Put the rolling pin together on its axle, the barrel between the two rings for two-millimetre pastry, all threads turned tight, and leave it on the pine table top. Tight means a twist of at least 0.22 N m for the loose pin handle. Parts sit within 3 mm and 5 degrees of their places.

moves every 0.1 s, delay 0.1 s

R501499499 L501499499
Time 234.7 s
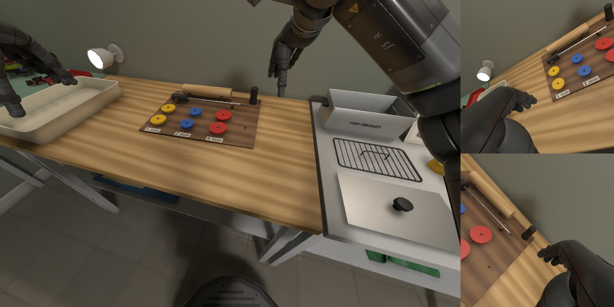C548 R531545354500600500500500600096t515488623i521606624m504606625r487607622l472604602e590535293 L416534318500600500500500400096t515512623i521394624m504394625r487393622l472396602e371532248 E501535

R501496499 L501496498
R501491498e500490496 L501491498e501498503
R501485497501500500500e501481493 L501485497501500500500e502494504
R501479496e501474490 L501480497e502489503
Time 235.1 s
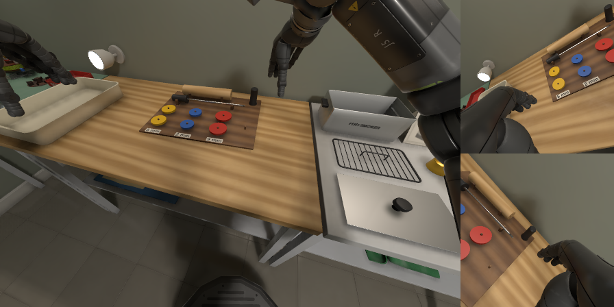C548 R531544355500600500500500600096t515488623i521606624m504606625r487607622l472604602e589535293 L416534319500600500500500400096t515512623i521394624m504394625r487393622l472396602e371533249 E501535

R501476497e499472490 L501476496e503484503
R501470498e496469490 L502471498e505480504
R501474499e496472492 L501474499e504480504
R501478499e497475492 L501477500e503481501
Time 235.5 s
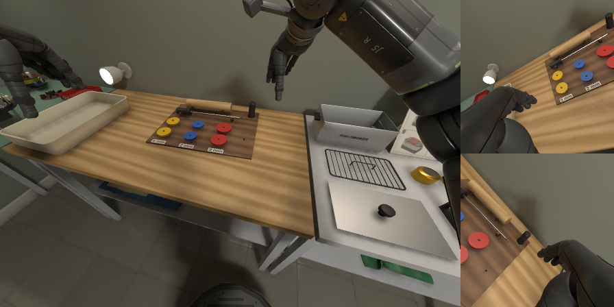C545 R531543360500600501500499600096t515488623i521606624m504606625r487607622l472604602e589534295 L416534324500600501500501400096t515512623i521394624m504394625r487393622l472396602e373537257 E501535

R501479500e498475492 L501478500e502480499
R501477499e497474492 L502477499e502480498
R501477499e497474492 L502476499e503480500
R501477499e497474493 L501476499e503479499
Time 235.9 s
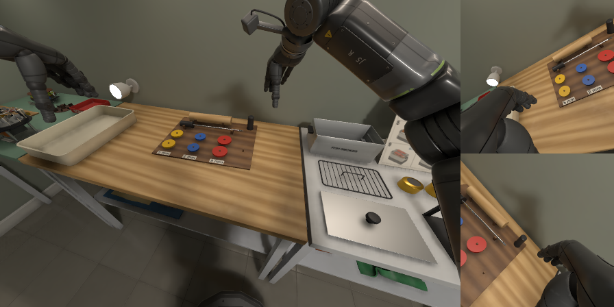C542 R531546366500600500500500600096t515488623i521606624m504606625r487607622l472604602e588534298 L416536330500600501500501400096t515512623i521394624m504394625r487393622l472396602e374540263 E501535

R501479499e498476493 L501479499e502481499
R501479499e498476494 L501479499e502481499
R501477500e497474494 L501477500e503479499
R502474500e496472494 L501473500e503477500
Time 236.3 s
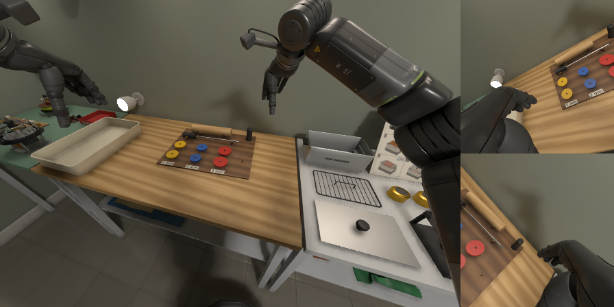C540 R531548372500600500500500600096t515488623i521606624m504606625r487607622l472604602e587535301 L416538336500600501500501400096t515512623i521394624m504394625r487393622l472396602e375543268 E501535

R502475499e497472494 L501474499e503477500
R501475499e497472494 L502474499e504478501
R501478500e497475495 L502478500e503480500
R501480500e497478496 L501480500e503482501
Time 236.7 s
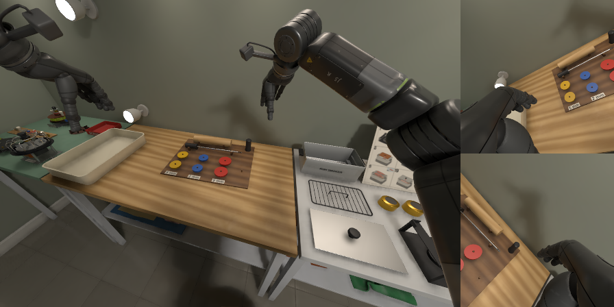C537 R531550377500600500500500600096t515488623i521606624m504606625r487607622l472604602e586535304 L416540341500600501499501400096t515512623i521394624m504394625r487393622l472396602e377545273 E501534

R501482500e497480497 L501481500e503484501
R501483499e498482497 L501482499e502485502
R501483499e499482498 L501483499e502486502
R501479499e498478497 L501479499e503483503
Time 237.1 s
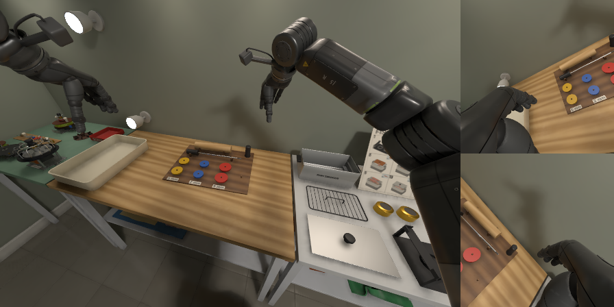C536 R531551380500600500500500600096t515488623i521606624m504606625r487607622l472604602e585534304 L416541344500600500500500400096t515512623i521394624m504394625r487393622l472396602e378546276 E501535

R501477499e498476497 L502477499e504482504
R502480499e499477498 L502479499e503484504
R502486500e500480498 L501485499e502487502
R502491500e500485499 L501490500e502493503
